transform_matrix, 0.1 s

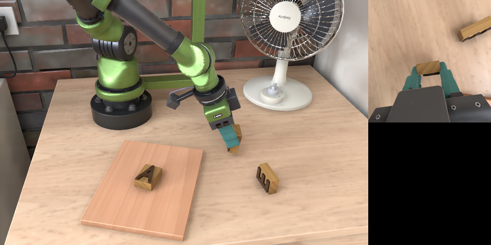R 235 249 69, -9 41 -91, 98 -10 -14, 39. Camera 866 42 538, -82 13 -56, 15 99 1
matrix: 0.153 0.984 -0.088 0.235 0.905 -0.104 0.412 0.249 0.396 -0.143 -0.907 0.069; gripper: 0.039

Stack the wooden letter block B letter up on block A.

matrix: 0.363 0.915 -0.175 0.244 0.894 -0.289 0.343 0.228 0.263 -0.281 -0.923 0.078; gripper: 0.000
